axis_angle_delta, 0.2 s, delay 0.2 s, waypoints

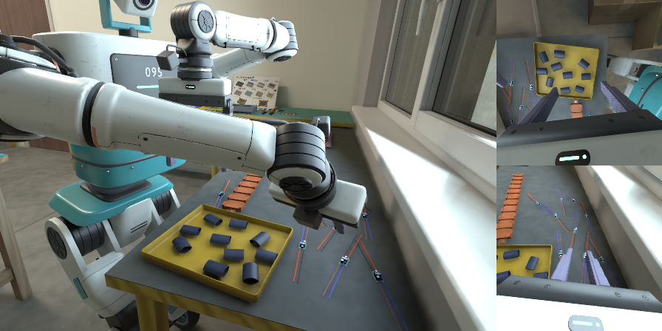R 592 14 111, 2 73 -68, 100 -4 -1, 34. L 323 -50 190, 0 0 -100, -93 -37 0, 107. Base. Camera 690 -444 378, -49 80 -34, 84 53 3

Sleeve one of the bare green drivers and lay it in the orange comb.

right position: 2.6 2.7 -5.6; rotation: 0.97 -0.20 -0.12 2.7
left position: -1.4 -4.0 -9.7; rotation: 0.00 0.00 1.00 36.6; gripper: 4.8
base: 0.0 0.0 0.0
